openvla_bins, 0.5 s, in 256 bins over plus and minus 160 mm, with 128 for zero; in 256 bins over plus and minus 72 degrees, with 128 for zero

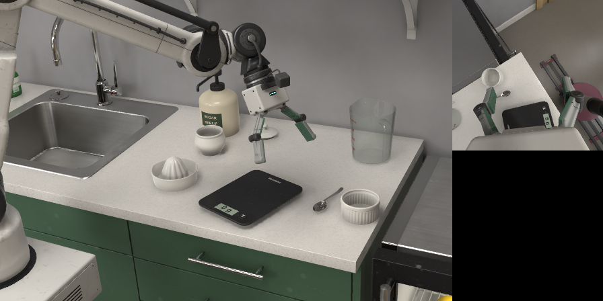R 131 3 1506, 37 93 5, -77 33 -55, 126. Camera 1817, -7 -89 -45

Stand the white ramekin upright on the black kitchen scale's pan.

199 153 186 112 90 86 255
